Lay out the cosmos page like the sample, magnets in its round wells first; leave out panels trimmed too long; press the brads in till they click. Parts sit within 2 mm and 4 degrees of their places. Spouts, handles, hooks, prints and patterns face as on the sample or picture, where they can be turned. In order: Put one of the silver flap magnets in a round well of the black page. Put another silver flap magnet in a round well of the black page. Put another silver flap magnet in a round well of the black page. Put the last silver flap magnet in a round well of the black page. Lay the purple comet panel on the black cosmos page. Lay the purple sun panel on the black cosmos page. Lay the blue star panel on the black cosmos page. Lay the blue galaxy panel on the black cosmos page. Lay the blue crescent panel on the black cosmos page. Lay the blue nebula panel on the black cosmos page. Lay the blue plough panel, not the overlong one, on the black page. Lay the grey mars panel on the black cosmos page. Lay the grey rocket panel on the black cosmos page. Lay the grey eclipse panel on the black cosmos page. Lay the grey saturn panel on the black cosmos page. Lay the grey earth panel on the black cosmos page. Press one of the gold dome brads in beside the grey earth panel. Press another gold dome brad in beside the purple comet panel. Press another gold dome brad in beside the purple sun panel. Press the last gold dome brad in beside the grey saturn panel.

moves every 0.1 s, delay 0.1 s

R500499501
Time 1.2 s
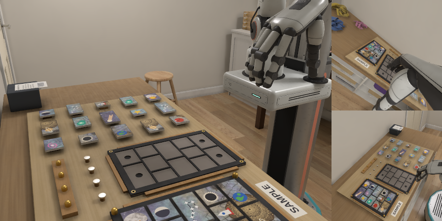C523 R576554433500600501410500455136t521485675i530648677m506649678r482650673l460647646e601455549

Ri499500500m500498500
Ri497500500m500473498r500485502l500497502
Ri494500500m501437479r501441491l502469509
Ri493500499m502425446r502417458l509424494
Rm503448440r503433425l510416453
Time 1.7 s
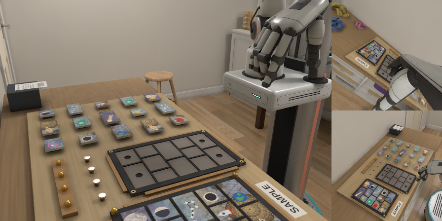C523 R576554433500600501410500455117t521484675i525648677m506596664r483603669l462623654e601455549

Rm502480460r502472437l506450436
Rm501496486l501488454
Rm500499492l500502481
Rm500500493r500500497
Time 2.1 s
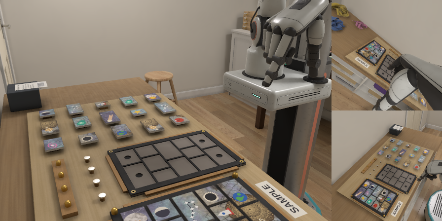C523 R576554433500600501410500455097t521484675i522643678m509562612r485557596l469554590e601455549

Rm500500495l501501496 B503504500
B509516500
B517529500
B524539500
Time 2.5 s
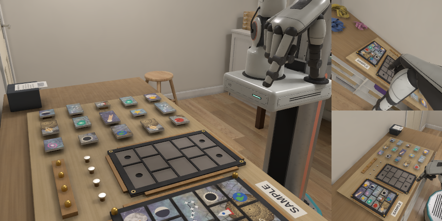C523 R576553429500600500410500455097t521484675i522643678m509562605r485557593l470555585e600455546

B525541500
B521536500
B515525500
B507511500
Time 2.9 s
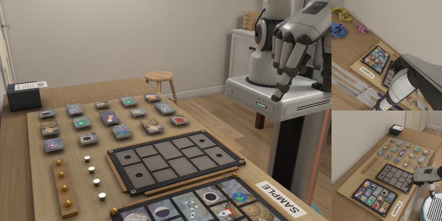C523 R574554408500600501411501455097t521484675i522643678m509562605r486557593l470555585e599455526

hold
hold
hold
R500501499
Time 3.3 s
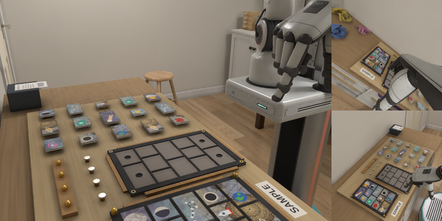C523 R574553408500600501410500455097t521484675i522643678m509562605r486557593l470555585e598455524

hold
hold
hold
R500501501
R500505501e500506499
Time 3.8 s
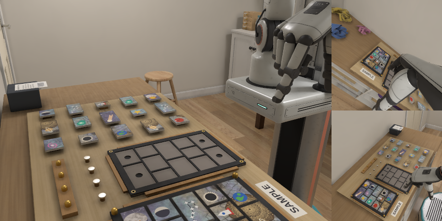C523 R574554407500600501410500455097t521484675i522643678m509562605r486557593l470555585e598455523

R500511501e500513500
R499518501e500519500
R499522501e500521499
R500525501e500521498
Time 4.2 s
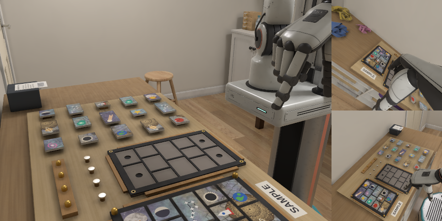C523 R574559407500600501411500455097t521484675i522643678m509562605r486557593l470555585e598460523

R500524501e500521498
R500521501e500521499
R499519501e500521500
R499519501e500521500
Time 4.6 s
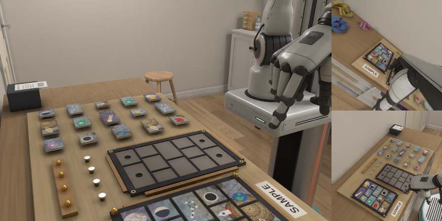C523 R574570407500600501411500455097t521484675i522643678m509562605r486557593l470555585e599469522

R500520501e500521500
R500520501e500520500
R500519501e500520500
R499518501e500520500
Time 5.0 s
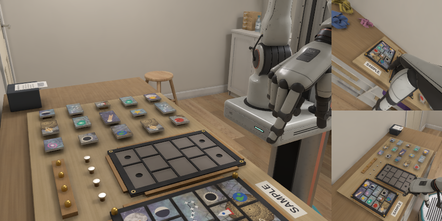C523 R574579407500600501410500455097t521484675i522643678m509562605r486557593l470555585e599478522

R500519501e500521500
R500520501e500521500
R500520501e500521500
R499518501e500521500
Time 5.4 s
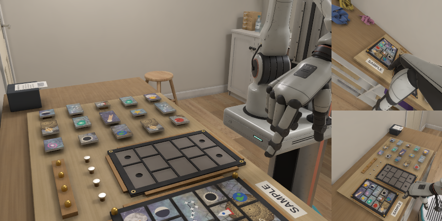C523 R574588407500600501410500455097t521484675i522643678m509562605r486557593l470555585e598487522

R499514501e500520502
R500508501e500514502
hold
hold
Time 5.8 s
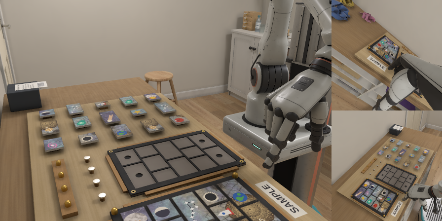C523 R574594407500600501410500456097t521484675i522643678m509562605r486557593l470555585e598495523

hold
hold
hold
R494500500
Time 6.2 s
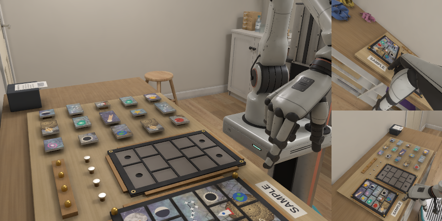C523 R574594407500600501410500455097t521484675i522643678m509562605r486557593l470555585e598495523

R488500499t500503501i500499500
R480500497t500508501i500493500
R474499496t500511501i500492499
R471499495t500512500i500492499
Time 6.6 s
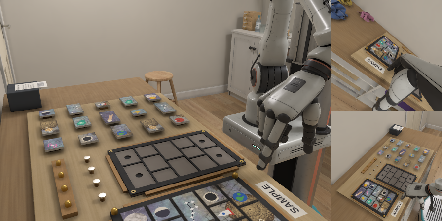C523 R568594406500600501411501455087t522491677i522636679m509562605r486557593l470555585e598495522

R471499495t500512500i500491499
R471499495t500512500i500488500
R471499495t500513500i500487500
R471499495499501501500t500512500i500487498
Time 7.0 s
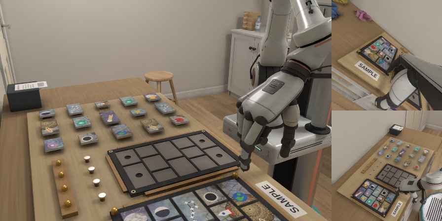C523 R555594403501600501411501455065t522506677i522623678m509562605r486557593l470555585e597496519

R471500495t500511500i500487491
R471499495t500509496i501488483
R472499496t500509490i502489482
R471499496t501510483i502490489
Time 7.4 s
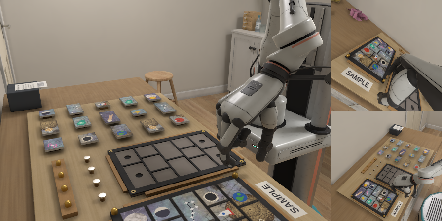C523 R543594401501600501410501456040t522521674i523604663m509562605r486557593l470555585e595496514

R471499495t500505489i501490496
R471500495t501505490i501490500
R472500495499501501500t501508493i500495500
R472499496t502511495i501495500
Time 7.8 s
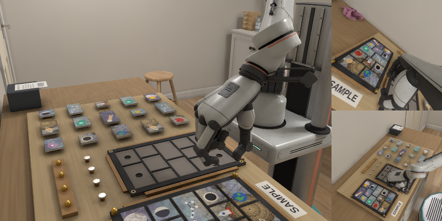C523 R530594398501600501410501456024t523531658i525591657m509562605r486557593l470555585e591497509

R471498496t501509498i500496499
R471499495t500506500i500496500
R472500495t500501500i500499500
R472499496t500504498i501492497m500500498r500501499l500500498
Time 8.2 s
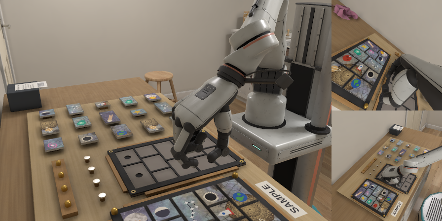C523 R517594395501600501410501456012t524542655i525588657m509561605r486557593l470555585e587499504

R471498496t501500500i500499500m500500501r500501500l501500500
R471499495t500504500m500500501r500500501
R472499495499501501500t501506498i501496498m500501500r500500499l501500500
R472499496t502515494i503486493m500500496r500500496l500500496
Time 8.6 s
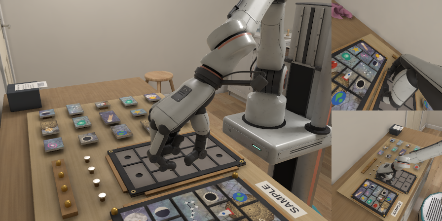C523 R505594393501600501410501457008t524544654i525586657m509561605r486557594l470555585e582502499

R472499496t500500501i500501500m500500501r500500501l500501500
R472499495t499496503i498507503r500500502l500500502
R472499495i498509504
R472499496500501500500
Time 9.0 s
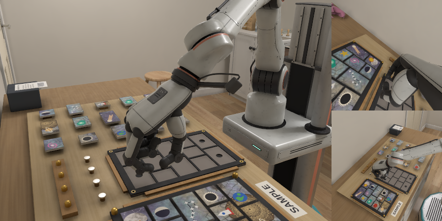C523 R492594390500600501410501457004t525548654i525585656m509561606r486557594l470556585e576505494

R472499496
R472499496
R472499496
R472500495
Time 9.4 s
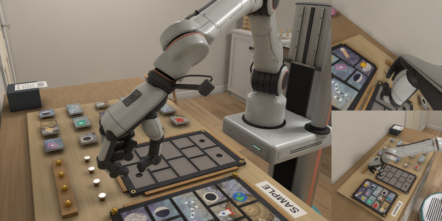C523 R480595388501600501409501458006t524547655i525586656m509562606r486557594l469555585e569511488

R473503495499501501500
R474506496
R477508497
R485509498
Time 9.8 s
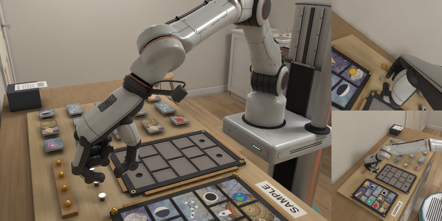C523 R468597386501600501409501459006t524547655i525586656m509562606r486557594l469555585e561517483

R492509500
R497505501
R499501501
hold
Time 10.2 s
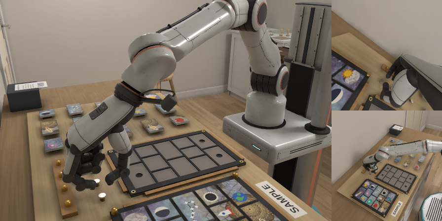C523 R465600385501600501409501459006t524547655i525586656m509562606r486557594l469555585e558520481

R501499501
hold
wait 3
R500498502
hold
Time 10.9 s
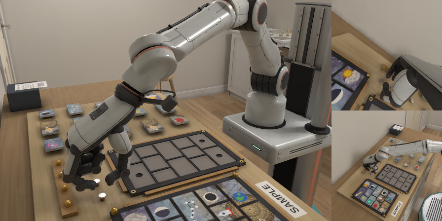C523 R465600385500600500409500459006t524547655i525586656m509562606r486557594l469555585e558520481

R501498502
R501498502
hold
hold
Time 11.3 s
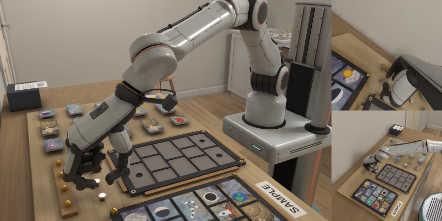C523 R465600385500600500409500459006t524547655i525586656m509562606r486557594l469555585e559520481

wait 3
R501504497
R501509494
R501510495
R500507499
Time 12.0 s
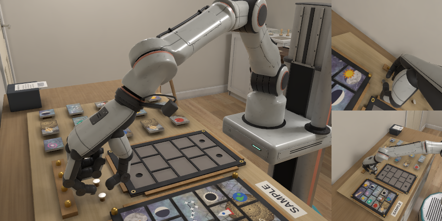C523 R465603383500600501409501458006t524547655i525586656m509562606r486557594l469555585e558521480

R501503501
R501501501
hold
R500499501
Rt500504500i500497500
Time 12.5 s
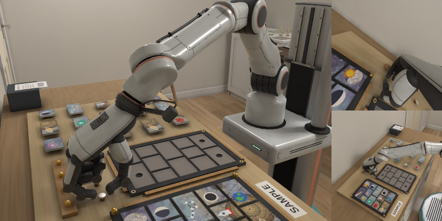C523 R465605383500600500409500459006t524547655i525586656m509562606r486557594l469555585e558522479

Rt500506500i500495500
hold
Rt500503500i501495500
Rt500502500i501495500
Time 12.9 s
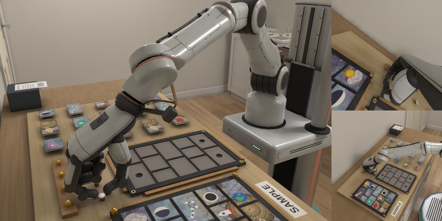C523 R465605383500600500409500459000t524552655i526582657m509561606r486557594l469555585e558522479

Rt500498500i500499500
Rt500501498i500498498m500500498r500500498l501500498
Rt500501499m500500496r500500496l501500496
Rt500503499i500497499m500499495r500500496
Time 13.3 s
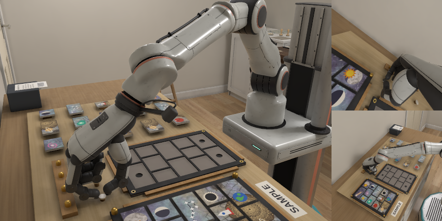C523 R465605383500600500409500459000t524551654i526580656m509561604r486557593l470555584e558522479

Rm500500495r500501496l501501497
Rr500501497l500501497
Rm500501497r500501497
hold
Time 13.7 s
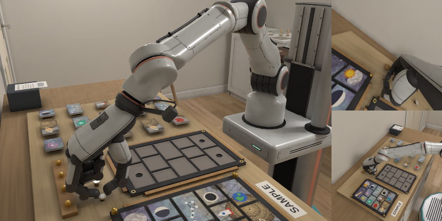C523 R465605383500600500409500459000t524552654i526580657m509562598r486558587l470557579e558522479

hold
R500495501
R502489502
R507480506
R515476510
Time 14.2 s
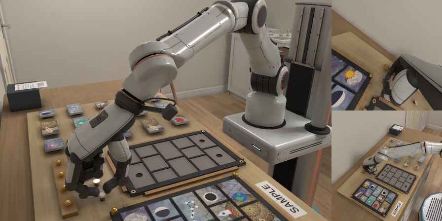C523 R465603383500600500409500459000t524552654i526580657m509562597r486558587l469557579e558522480

R526479517
R537486523
R541492526
R542496527
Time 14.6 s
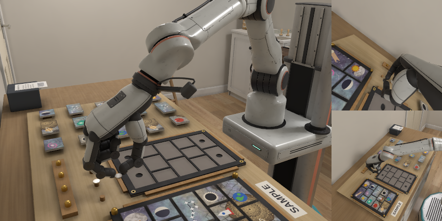C523 R475595389500600500409500459000t524552654i526580657m509562597r486558587l469557579e566512488

R542499528
R542500527
R542499527
R543499527
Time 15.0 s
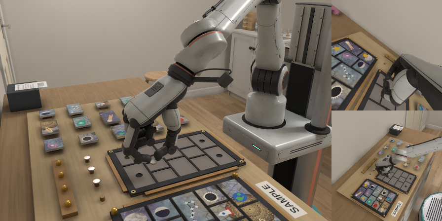C523 R493594401499600499409499459000t524552654i526580657m509562597r486558586l469557579e579502501

R542499527
R542500527
R542502527
R542504527
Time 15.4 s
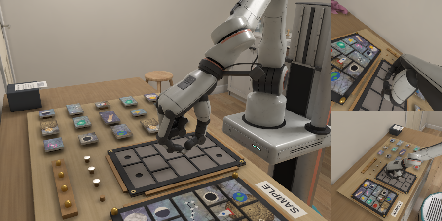C523 R512594412499600499409499459000t524552654i526580657m509562597r486558586l469557579e590497515

R538507524
R533509521
R525513516
R518515512
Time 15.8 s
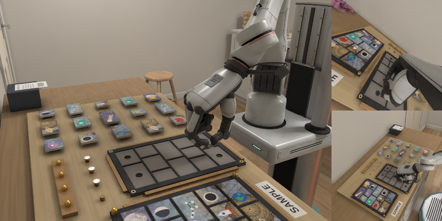C523 R528597422499600500409499459000t524552654i526580657m509562597r486558586l469557579e598495528

R510514507
R505510504
R502506502
R500503501
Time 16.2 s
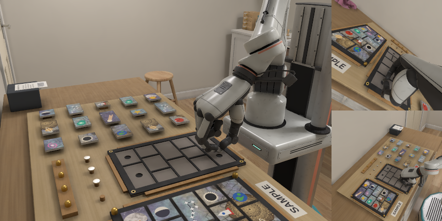C523 R534603426500600500409500459000t524552654i526580657m509562597r486558586l469557579e599495530

hold
hold
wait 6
R500500500
hold
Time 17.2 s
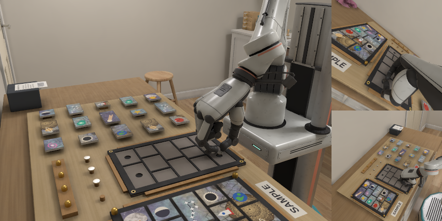C523 R534604426500600501409500459000t524552654i526580657m509562597r486558586l469557579e598495529

hold
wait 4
R499502502
R498505503
R498505503
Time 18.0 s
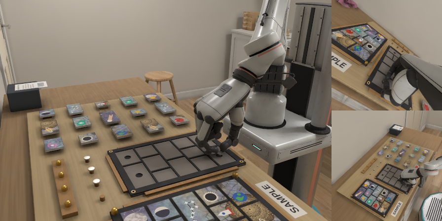C523 R534604425500600500409500459000t524552654i526580657m509562597r486558586l469557579e598495529

R499503502
R501502501
Rt500502500i500498499
Rt500499500i500502500m500500503r500500503l500500502
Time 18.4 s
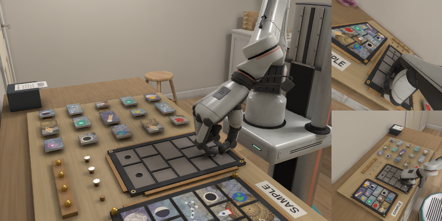C523 R533606426500600500409500459000t524553654i526578656m509562597r486558586l469557579e598495528

Rt500495501i499505501
Rt500494501i499507501m500501505r500500503l500500502
Ri499505500m500500503r500500503l500500502
Rt500498500m499500503r500500503l501500502
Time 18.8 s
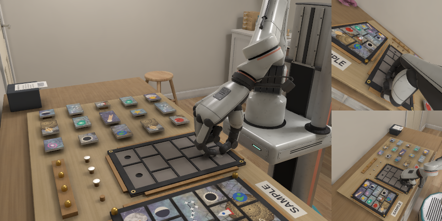C523 R533606426500600501409500459002t524550655i525583657m509562601r486558589l469557581e598495528

Rm499500502l501500502
Rm500500502r500499502l501499502
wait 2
R500495501
R499489501t500499500i500501500
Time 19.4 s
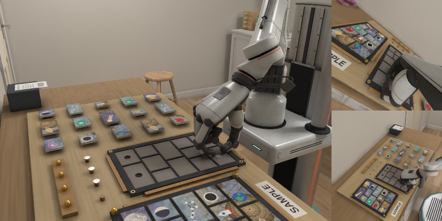C523 R533606426500600500409500459005t524548655i525586656m509562604r486557593l470555584e598495528

R494480500m500500501
R486475498
R472477495
R460485493
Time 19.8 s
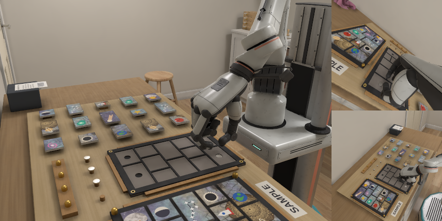C523 R531599425500600500409500459006t524547655i525587657m509562605r486557593l470555584e599495530

R453492492l500500501
R451496491
R451498491
R452499492
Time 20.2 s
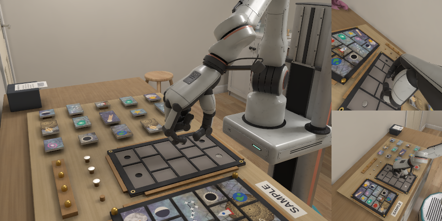C523 R512595422501600501409501458006t524547655i525587657m509562605r486557594l470555585e593496521

R452499492
R452500492
R452500492
R452499492
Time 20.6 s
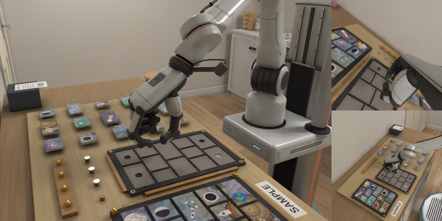C523 R491594418502600501409502458007t524547655i525587657m509562605r486557594l470555585e582499510

R452499491
R453499492
R456501493
R461502493
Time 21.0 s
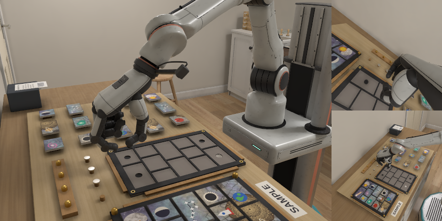C523 R470594413502600501409502458007t524547655i525587657m509562605r486557594l470555585e569505501

R469504495
R477506496
R485508498
R493508499
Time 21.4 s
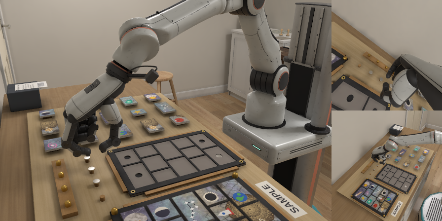C523 R455596411501600501409502458007t524547655i525587657m509562605r486557594l470555585e559511495

R498505500
R500502500
R500500501
hold
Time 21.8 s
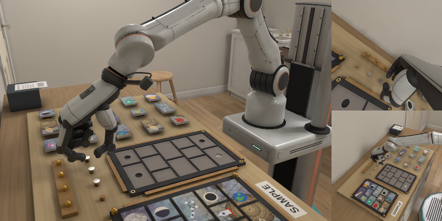C523 R453599410501600500409501459007t524547655i525587657m509562605r486557594l470555585e558513494

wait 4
R501499501
hold
hold
R501498501
hold
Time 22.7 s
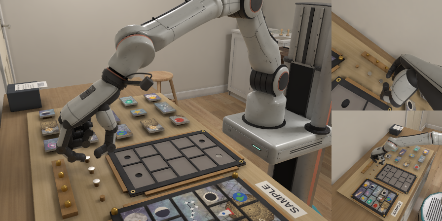C523 R453599410500600500409500459007t524547655i525587657m509562605r486557594l470555585e558513494

hold
hold
R501506497
R502512493
R502512494
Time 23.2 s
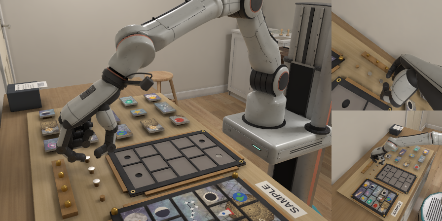C523 R453600410500600500409500459007t524547655i525587657m509562605r486557594l470555585e558513494

R501507498
R500504501
hold
hold
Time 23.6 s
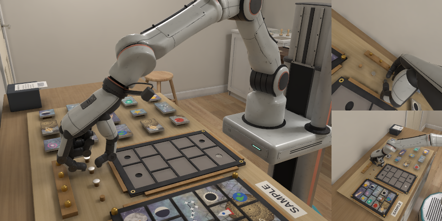C523 R454604408500600501409501458007t524547655i525587657m509562605r486557594l470555585e557514492

Rt500503500i500497500
Rt500505500i500495500
hold
Rt500503500i501495500
